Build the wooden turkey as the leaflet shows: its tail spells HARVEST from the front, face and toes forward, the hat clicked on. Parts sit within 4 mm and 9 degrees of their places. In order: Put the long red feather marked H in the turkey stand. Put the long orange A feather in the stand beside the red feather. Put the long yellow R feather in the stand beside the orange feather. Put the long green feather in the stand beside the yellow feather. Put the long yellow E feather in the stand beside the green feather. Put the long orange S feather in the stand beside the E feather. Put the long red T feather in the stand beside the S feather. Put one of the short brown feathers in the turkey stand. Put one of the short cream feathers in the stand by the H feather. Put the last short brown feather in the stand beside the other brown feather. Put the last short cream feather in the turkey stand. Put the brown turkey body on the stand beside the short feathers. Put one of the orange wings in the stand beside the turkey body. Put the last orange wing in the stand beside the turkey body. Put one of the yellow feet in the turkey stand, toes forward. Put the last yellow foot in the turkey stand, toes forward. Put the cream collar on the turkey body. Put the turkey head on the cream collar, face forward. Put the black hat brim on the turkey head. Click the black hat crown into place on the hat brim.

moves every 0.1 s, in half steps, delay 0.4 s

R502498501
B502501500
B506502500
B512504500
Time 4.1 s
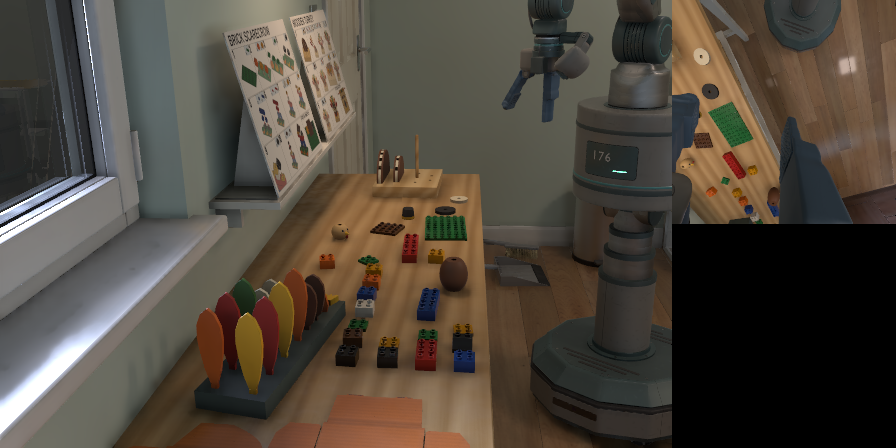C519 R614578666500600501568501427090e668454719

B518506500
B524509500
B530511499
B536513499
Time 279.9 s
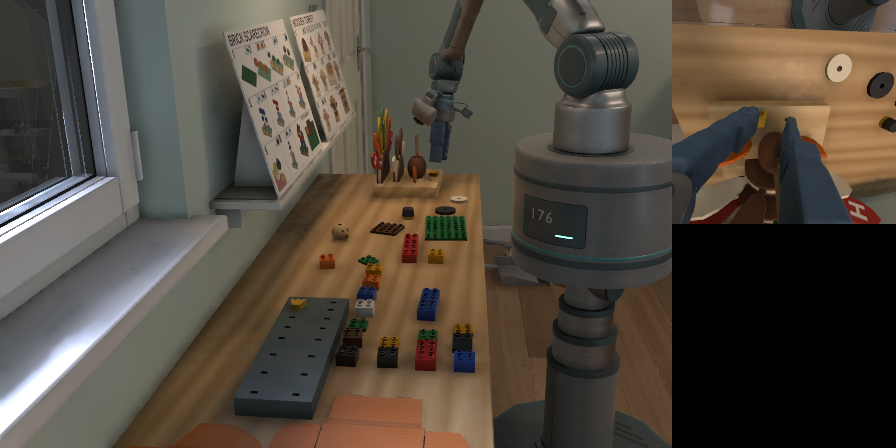C519 R564619748489599487456484412032e596480703

R465490389
R466492387
R466494387
R466494390497500501507
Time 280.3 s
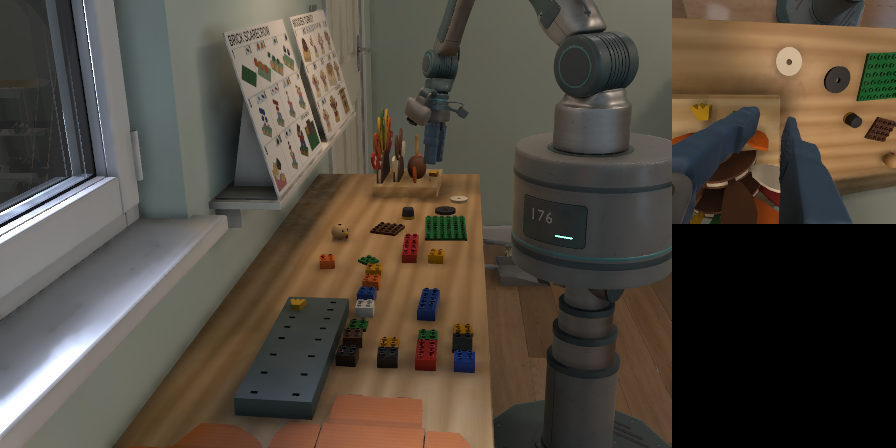C519 R557616726489599488456484412032e591471691

R466496390497504501500
R466496390497506501500
R465496389500510500500
R465496389500516500500
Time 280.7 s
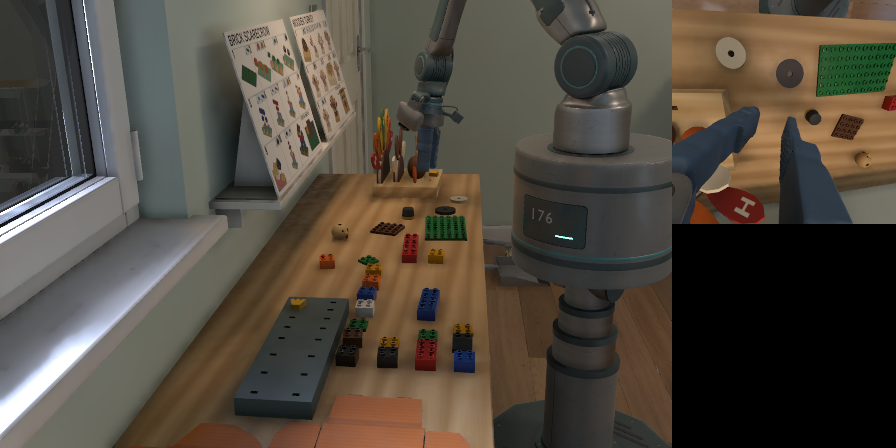C519 R550615703489599488456484412032e585465680

R465498389498518499500
R465498392497520501500
R465498392497520501500
R466500390497520501500
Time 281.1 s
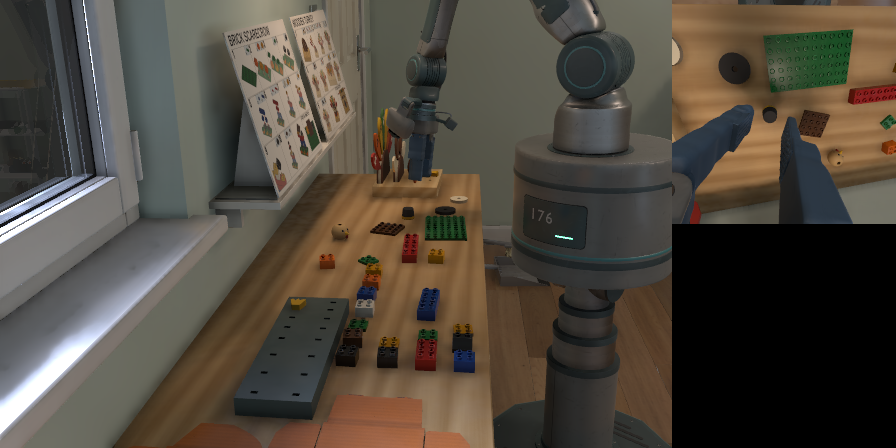C519 R542615680489599489449485415039e578462666

R464500391497518501500
R464498391498518499500
R464498391498520499500
R464498391497520501500
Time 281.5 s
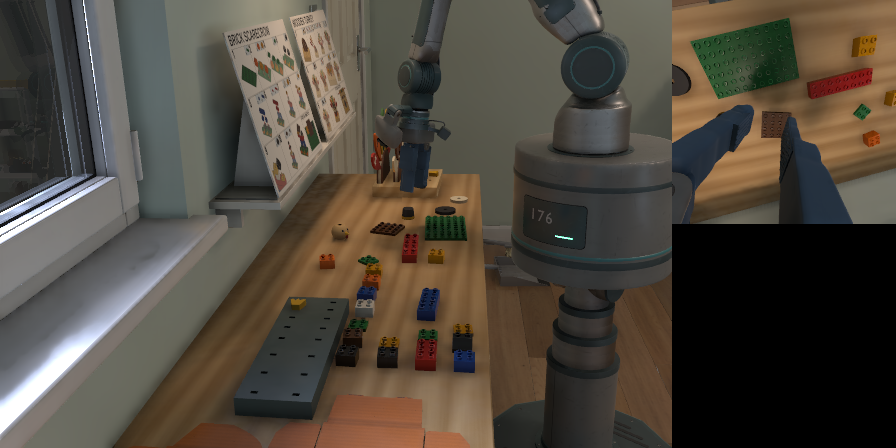C519 R535615657488599490437485423039e572461652

R462498390497520501500
R460496389497520501500
R460498389499520502500
R459498391499518502500
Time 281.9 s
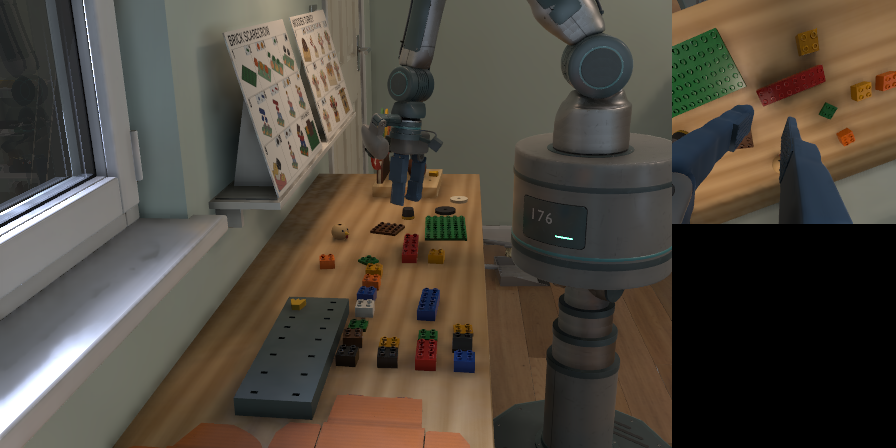C519 R528616634488599492427486433039e568462636

R459498391497518501500
R459498391497520501500
R459498391498520499500
R458498392498520499500
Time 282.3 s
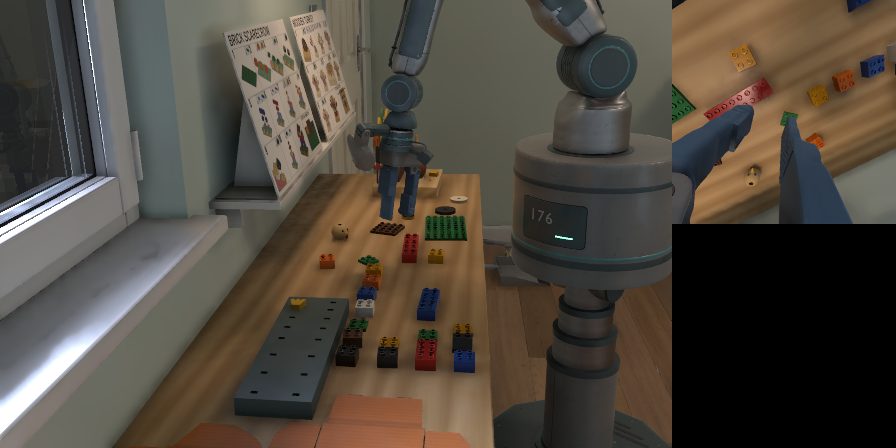C519 R520616611486599494419485444039e565465621

R458500392497520501500
R457500394497520501500
R457500394499518502500
R456500396499518502500
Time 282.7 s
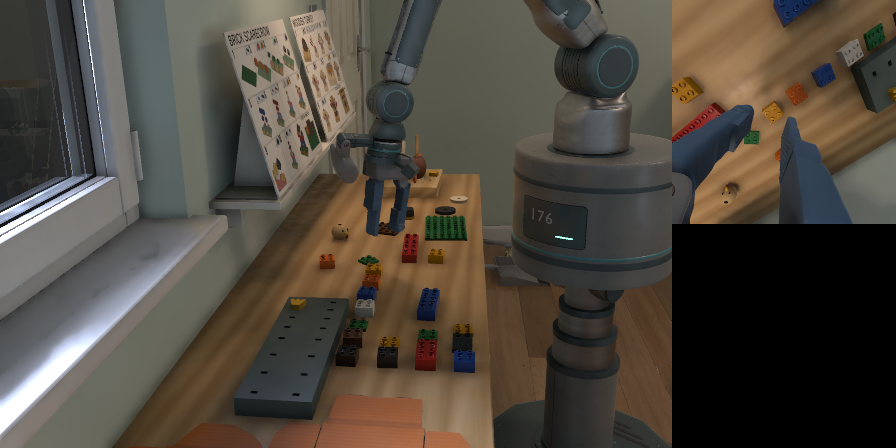C519 R511616589486599495411486456039e563469607

R452500398499518502500
R451500404497518501500
R451500419496516502500
R453500436498514503500
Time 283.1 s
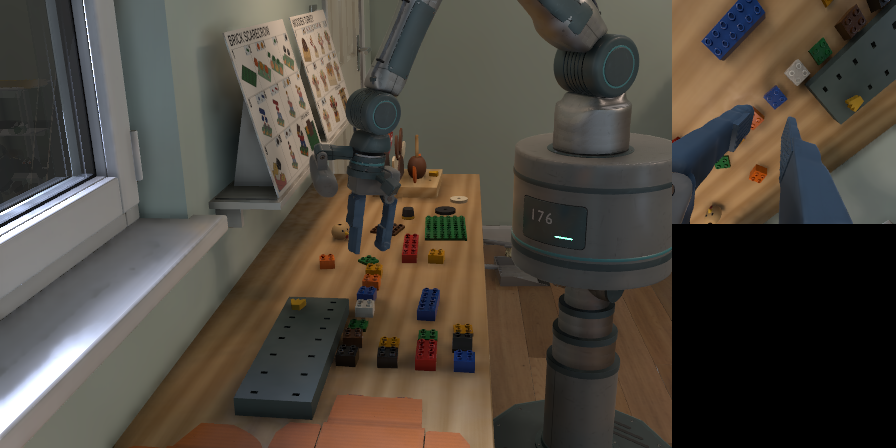C519 R501617566485599497406485469039e561476595

R452500459499512502500
R451500480499508502500
R444504503497506501500
R440510517497506501500
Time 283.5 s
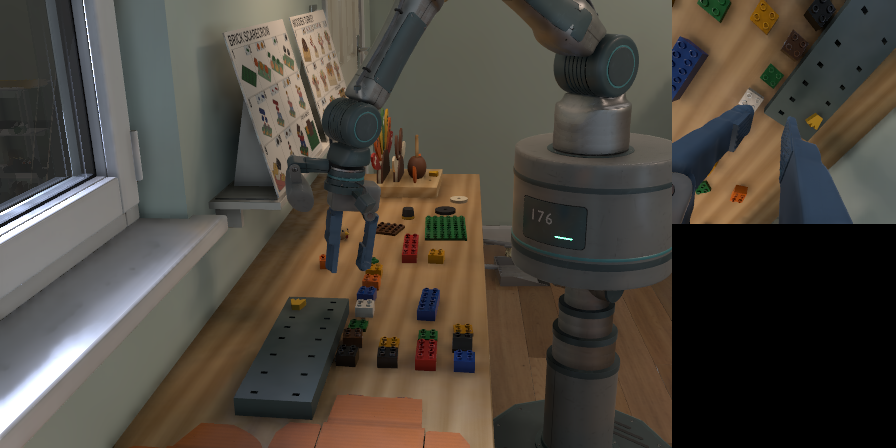C519 R491618549485599498403485481039e558486586

R447518521
R463524515499502502500
R479522508
R489516503
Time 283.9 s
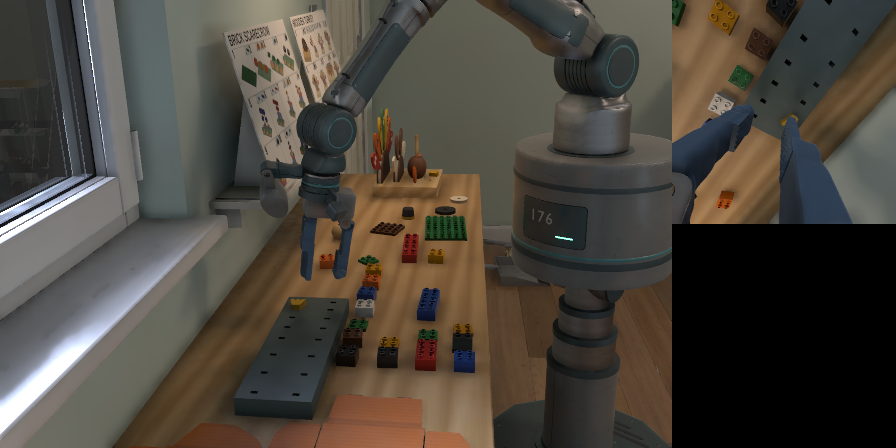C519 R479619548485599498402485487039e553494586

hold
R502500501
hold
hold
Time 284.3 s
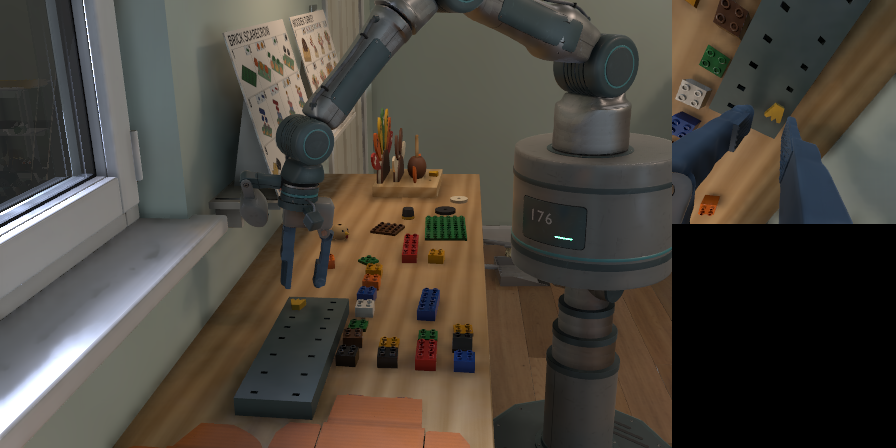C519 R473624550485599498402485488039e549500586

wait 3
R503496502
hold
hold
R503496499
hold
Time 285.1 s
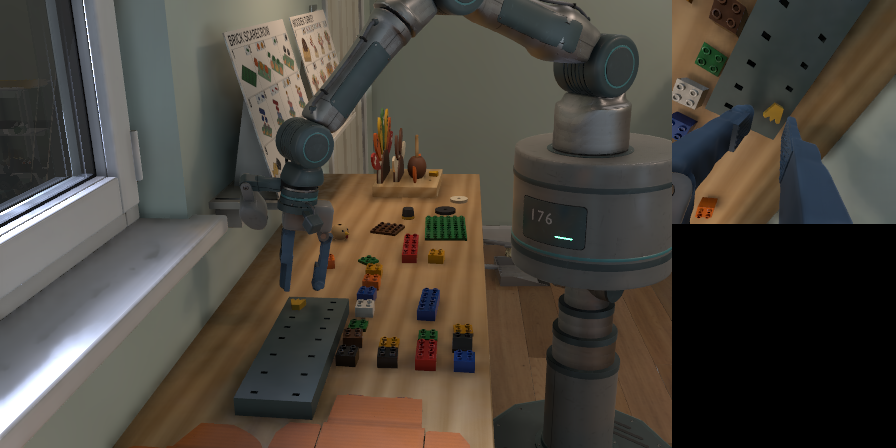C519 R473625550484599498402484488039e549500586

R503500499
R503504499502502501500
R501514498
R499524497
R500530500
R502526501
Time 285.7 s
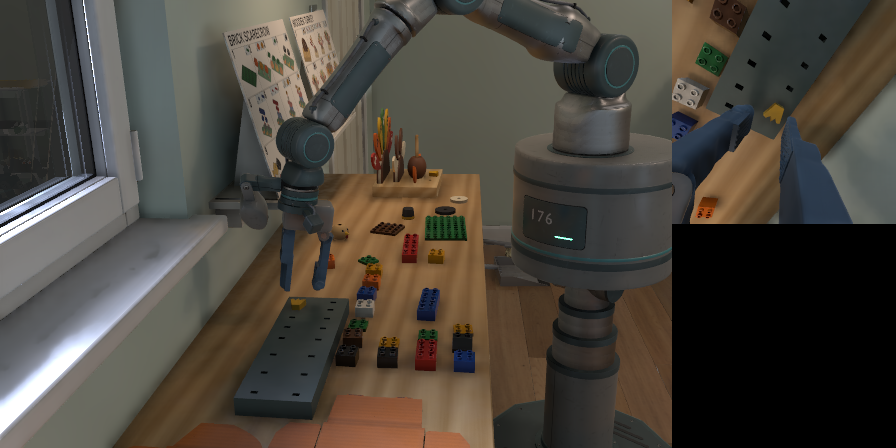C519 R473625550484599499402484488039e549500586

R503520502
R504512500
R503504499
R503504499
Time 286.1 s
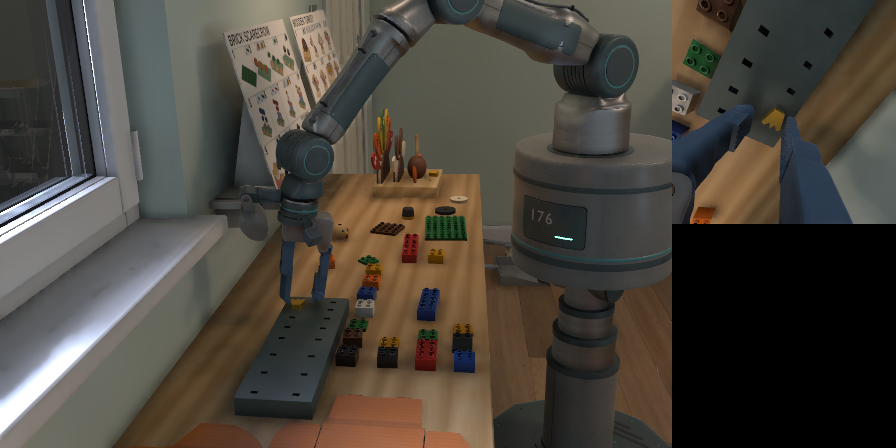C519 R473631550484599499402484488039e547504585

hold
hold
R503502499499500502483
hold
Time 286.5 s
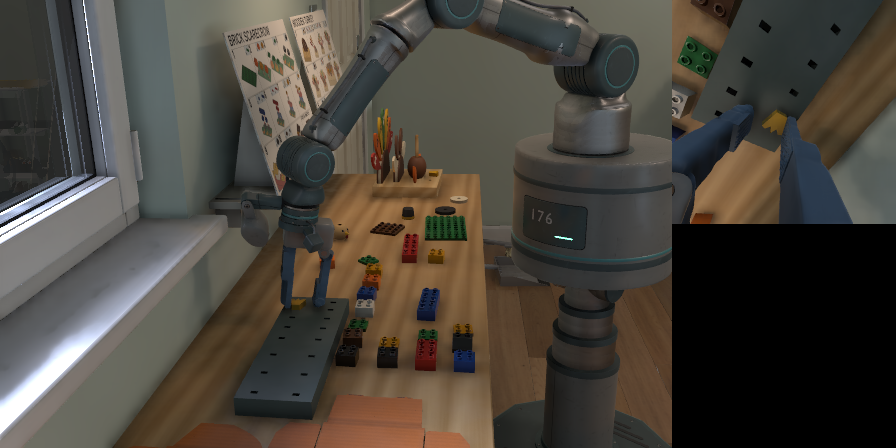C519 R473632550484599499402484488039e547506585

hold
R502502501
hold
hold
R502500501500500500495
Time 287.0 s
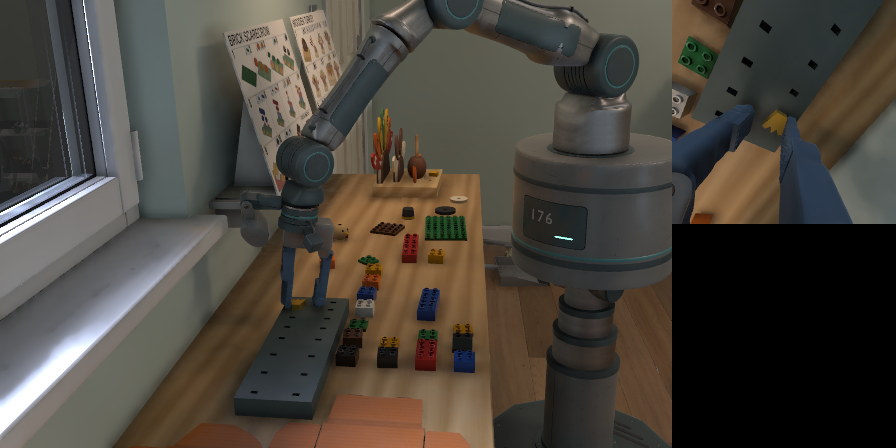C519 R473633550484599499402484488026e546506585

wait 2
R502490501
R502478501
R503460499
R507448500
R522438495
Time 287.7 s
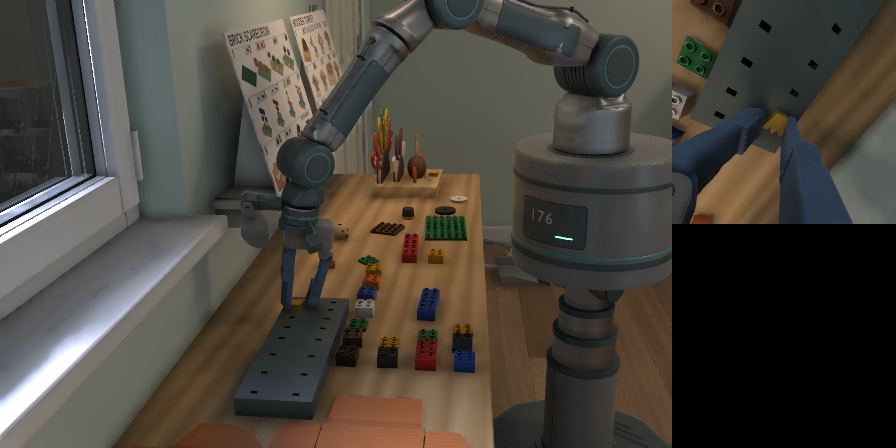C519 R473633550484599499402484488026e547506585

R535432493500502500500
R544438494501506498500
R544452501501508498500
R544468520501510498500
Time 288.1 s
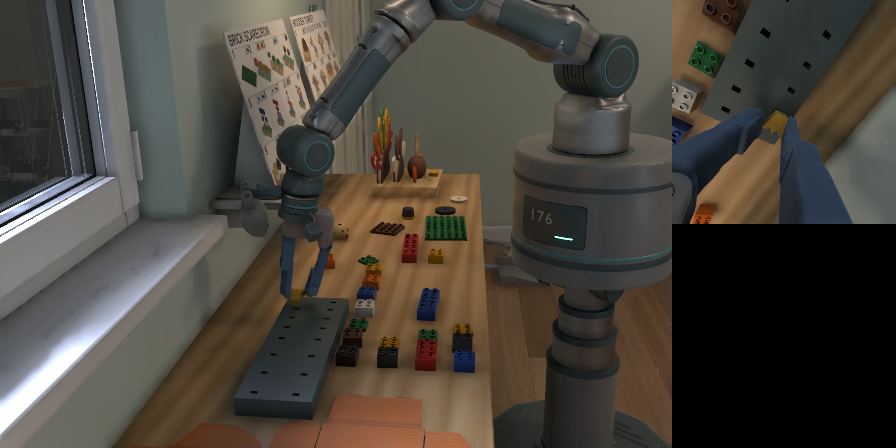C519 R474625550484599499402484488026e550498586

R547474543499512497500
R549480570499518497500
R551482590499522497500
R552486600499524497500
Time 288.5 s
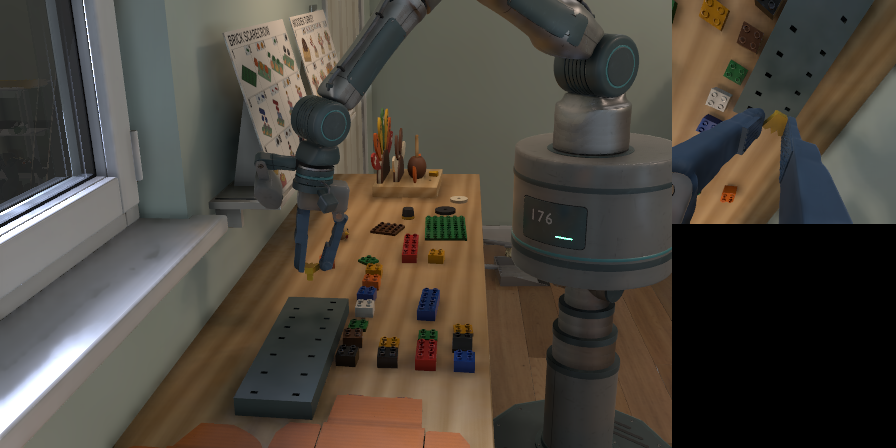C519 R482614549484599499402484492026e556487587

R549488603499524497500
R548492605500524496500
R548492605502526497500
R547492604501526498500
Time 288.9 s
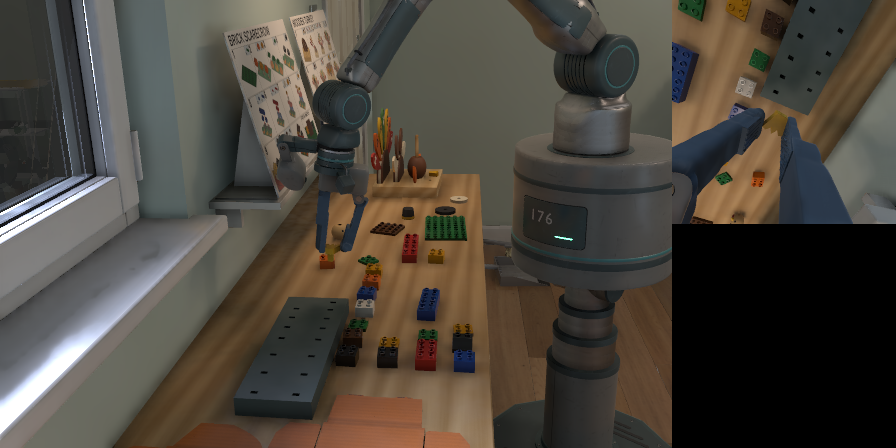C519 R492610565485599500401485506026e561476596

R546492605501524498500
R545494607501524498500
R543496606502524497500
R543496606501526498500
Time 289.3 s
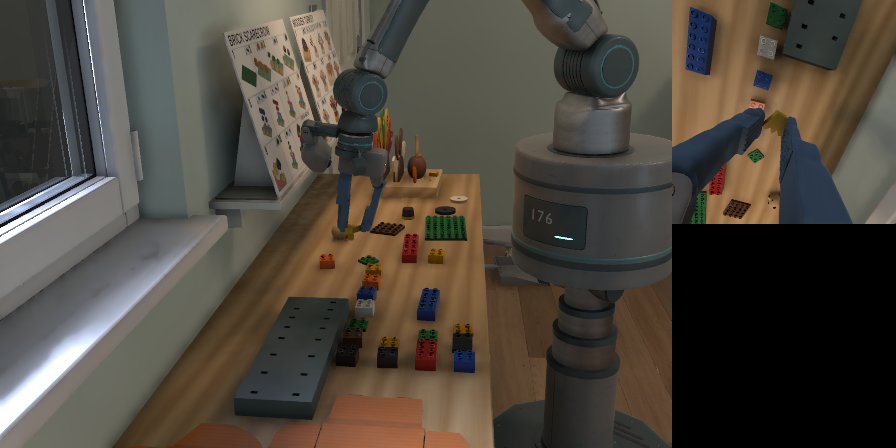C519 R502609586487599502404487524026e565468607

R543496606501526498500
R545496607503524499500
R543496606503524499500
R542496608503524499500
